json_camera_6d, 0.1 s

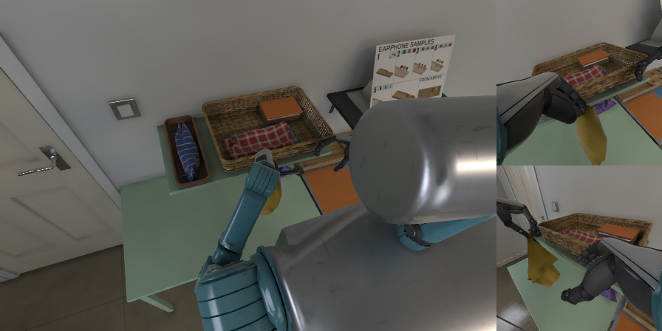R 279 -18 869, -59 75 30, -66 -66 37, 69, tips 15 4 124, 21 89 126, 4 89 125. L 84 14 792, 38 37 85, 33 80 -50, 0, tips 13 -45 121, 20 -56 124, 4 -55 123. Base. Camera 1095, 6 -58 -81
{"right": {"position": [0.279, -0.018, 0.869], "rotation": [-0.474, -0.020, -0.880, -0.657, -0.658, 0.369], "gripper": 0.069, "thumb": [0.015, 0.004, 0.124], "index": [0.021, 0.089, 0.126], "middle": [0.004, 0.089, 0.125]}, "left": {"position": [0.084, 0.014, 0.792], "rotation": [0.865, -0.468, -0.181, 0.330, 0.803, -0.497], "gripper": 0.000, "thumb": [0.013, -0.045, 0.121], "index": [0.020, -0.056, 0.124], "middle": [0.004, -0.055, 0.123]}, "base": [0.000, 0.000, 0.000]}

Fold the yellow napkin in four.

{"right": {"position": [0.280, -0.030, 0.852], "rotation": [-0.474, -0.021, -0.880, -0.657, -0.657, 0.369], "gripper": 0.070, "thumb": [0.015, 0.004, 0.124], "index": [0.021, 0.088, 0.126], "middle": [0.004, 0.089, 0.125]}, "left": {"position": [0.086, 0.003, 0.776], "rotation": [0.865, -0.468, -0.181, 0.330, 0.803, -0.496], "gripper": 0.000, "thumb": [0.019, -0.067, 0.110], "index": [0.020, -0.038, 0.116], "middle": [0.004, -0.049, 0.121]}, "base": [0.000, 0.000, 0.000]}
